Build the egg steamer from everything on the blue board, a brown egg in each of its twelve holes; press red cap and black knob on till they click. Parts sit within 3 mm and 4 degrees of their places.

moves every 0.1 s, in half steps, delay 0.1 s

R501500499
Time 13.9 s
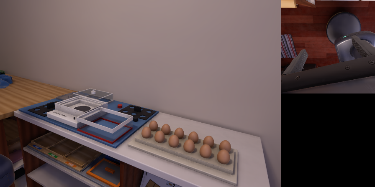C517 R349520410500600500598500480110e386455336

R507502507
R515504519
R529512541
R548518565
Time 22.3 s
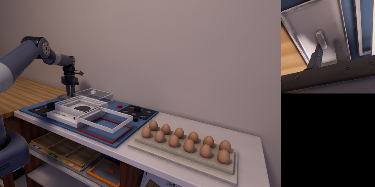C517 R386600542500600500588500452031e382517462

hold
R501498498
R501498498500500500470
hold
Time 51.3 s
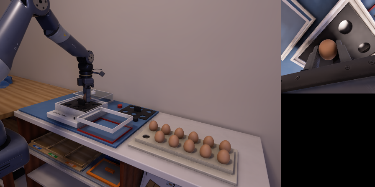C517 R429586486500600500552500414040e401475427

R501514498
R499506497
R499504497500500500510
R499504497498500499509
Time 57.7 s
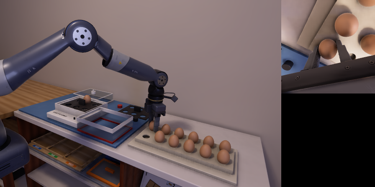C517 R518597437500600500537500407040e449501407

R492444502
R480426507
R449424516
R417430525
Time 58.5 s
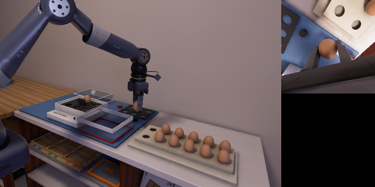C517 R492575446501600500539500408040e427476407

R384488538499492502500
R381488539502492501500
R382488537502492501500
R382488537500492500500
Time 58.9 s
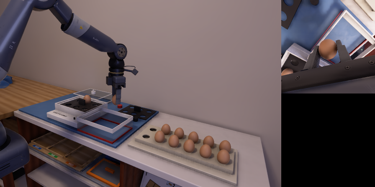C517 R470573453500600500544500410040e416470407

R382490537499494502500
R385490536501494503500
R385494536502492501500
R384498538502492501500
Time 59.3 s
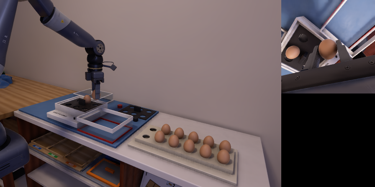C517 R442571462500600500549500413040e399463407

R396508534
R414518528499498502500
R448524518
R474524508
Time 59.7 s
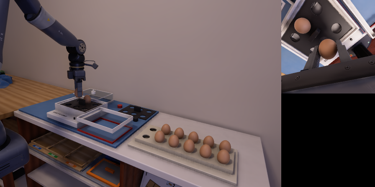C517 R421574469500600499552499414040e393463410

R492514502502500501500
R498504499
hold
hold
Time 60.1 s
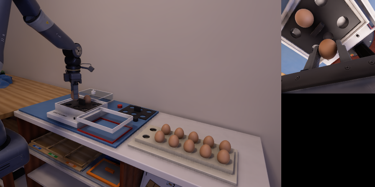C517 R419577469500600500552500414040e393463411

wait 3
R503500499
hold
R501498498
hold
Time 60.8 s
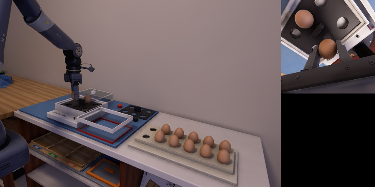C517 R419577469500600500552500414040e393464411

hold
R501510498
R504520498
R504532498
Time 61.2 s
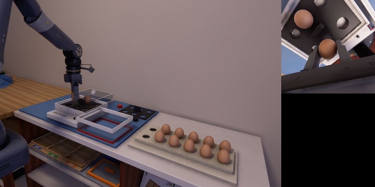C517 R419578469500600500552500414040e393464412

R501540498
R501538498
R499528497
R499520497
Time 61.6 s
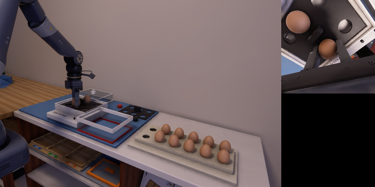C517 R420586469500600500552500414040e396467417

R498514499
R500508500
R501504498500500500510
R501504498500500500509
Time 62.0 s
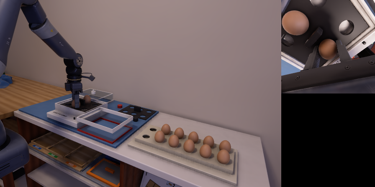C517 R420588469500600500552500414045e396468418

hold
hold
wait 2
R500486500
R500470500
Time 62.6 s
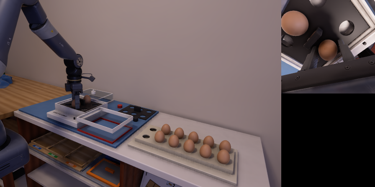C517 R420589469500600500552500414049e397468418

R501446498
R509428493500500500507
R540430475
R577444457
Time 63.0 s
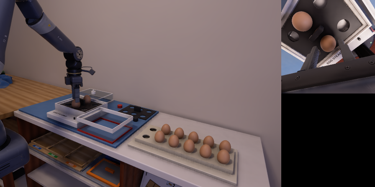C517 R421576468500600500552500415056e394463409

R598470444500502500500
R606490440500504500500
R610504440500506500500
R609510442498506499500
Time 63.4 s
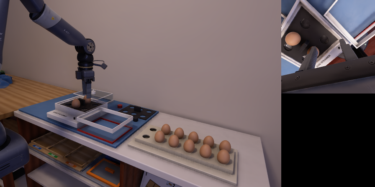C517 R443571457500600501550501413056e402463404

R608514441498506499500
R609514439498506499500
R609514439501508498500
R605512441501506498500
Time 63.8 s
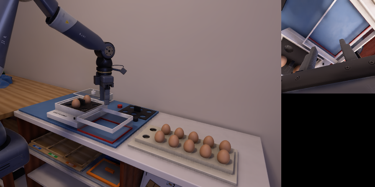C517 R466573444499600500546500411056e414467402

R608512441498506499500
R608512441498506499500
R609514439499506497500
R606514440501506498500
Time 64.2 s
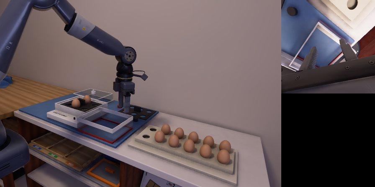C517 R487575434499600500542500409056e424472400

R606514442501508498500
R604516443
R593518449498504499500
R580520455
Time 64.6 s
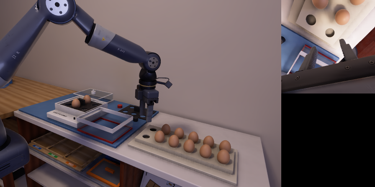C517 R513579420500600501538501407056e443486395

R552520471
R528518484
R511510493
hold
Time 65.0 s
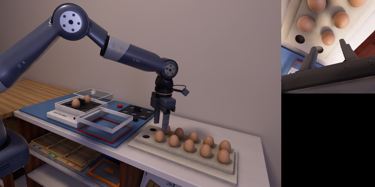C517 R523583414500600500537500407056e448492394

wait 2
R497498501
hold
R495498501
hold
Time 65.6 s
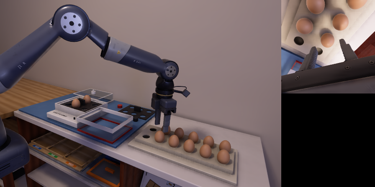C517 R523584414500600500537500407056e448493394

hold
hold
R497514501500502500500
R497532501
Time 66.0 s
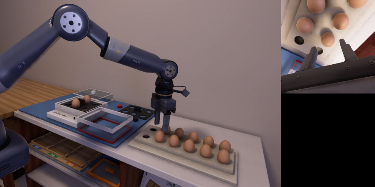C517 R523584414500600500537500407056e448492394

R496548500
R498554499
R498544499
R498528499
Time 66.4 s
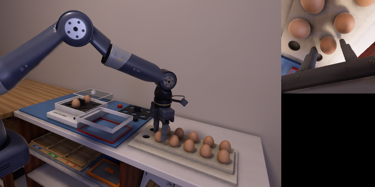C517 R523594414500600500536500407056e451496395

R497512501
hold
hold
R498498499500500500480
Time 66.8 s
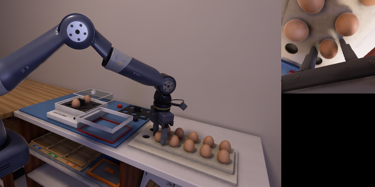C517 R523597415500600500536500407056e452498395

hold
hold
hold
hold
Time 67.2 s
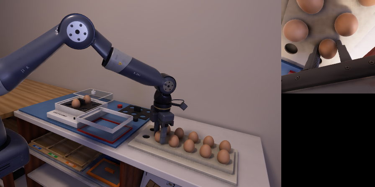C517 R523597414500600500536500407040e452498395

hold
R497498501500500500494
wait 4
R497486501
R496470502
R486446508
R470430519
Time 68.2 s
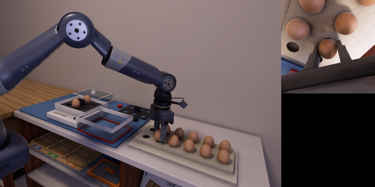C517 R522593415500600500536500407040e449495395

R442430542
R418444560
R404456571
R400466573
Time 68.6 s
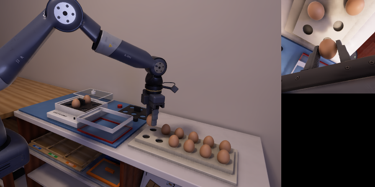C517 R511581423501600500536500407040e440485398

R400474573
R400476573
R399476575
R398476574
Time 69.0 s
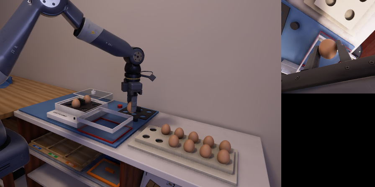C517 R487574441500600500536500407040e423473404

R399476572
R400476573
R401478576
R399478575
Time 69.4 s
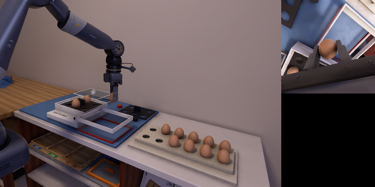C517 R465569457500600500536499407040e411468409

R399478575
R399476575502500501500
R400480573
R398482574
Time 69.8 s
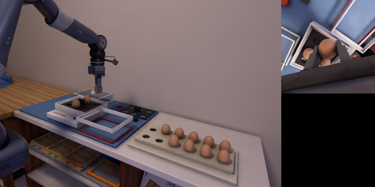C517 R443565474500600500536500407040e401466413

R400496573
R404514571
R424540557
R446558540
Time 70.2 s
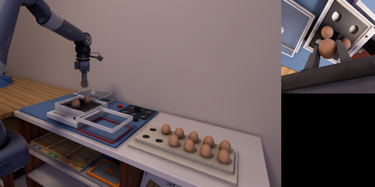C517 R422566489500600500536500407040e394469421

R472556520
R489540507
R498518499
hold
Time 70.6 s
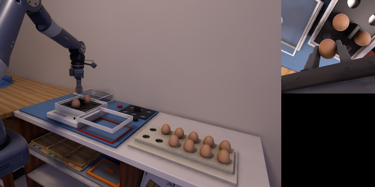C517 R416576493500600500536500407040e394472427

hold
hold
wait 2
R502498497
R503498495
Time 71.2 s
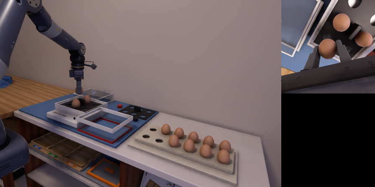C517 R417577493500600500536500407040e394472426

hold
hold
hold
R498514499
R498530499
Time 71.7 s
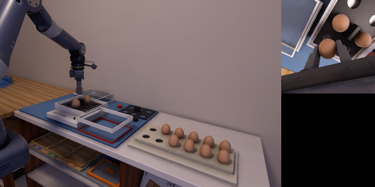C517 R417577493500600500536500407040e394472426

R498542499501500498500
R499546497
R499536497
R501522498
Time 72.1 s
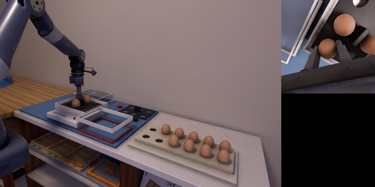C517 R416586493500600500536500407040e395475430

R501510498
R501504498500500500510
R501504498500500500509
hold
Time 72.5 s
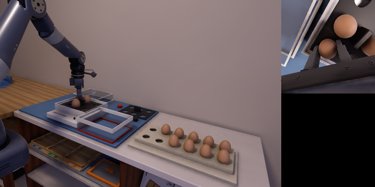C517 R416588493501600500536500407044e396476431

hold
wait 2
R499484497
R499468497
R501444498
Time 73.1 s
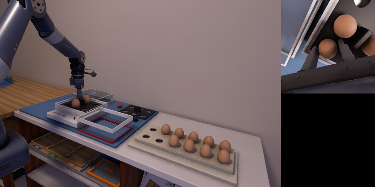C517 R416585493501600500536500407049e395475430

R509426493500500500507
R543428474
R578444455
R599468443501500498500
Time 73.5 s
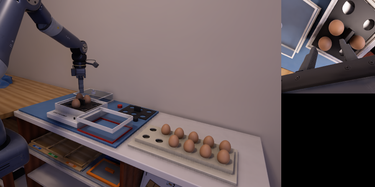C517 R425571488501600500536500407056e397470422

R606488440502500497500
R610502437501500494500
R610508437501500494500
R608510436501500494500
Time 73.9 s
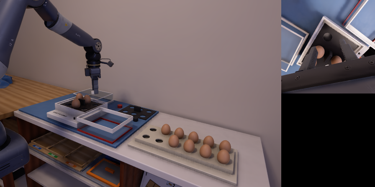C517 R448571476504600502536500407056e405469416

R606510440502500492500
R609510439502500492500
R608510441502500492500
R609510439502500492500
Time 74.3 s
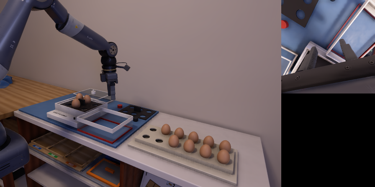C517 R469573464508600504536501407056e412470412

R606510440502500492500
R609510439501500494500
R606510440501500494500
R607510438502500492500
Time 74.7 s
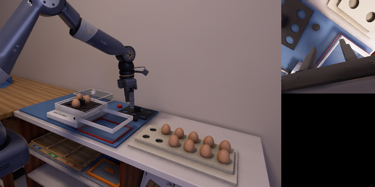C517 R495576450513599505537500407056e427477407

R607510438502500492500
R606512440502500492500
R605514441
R594516447501500494500
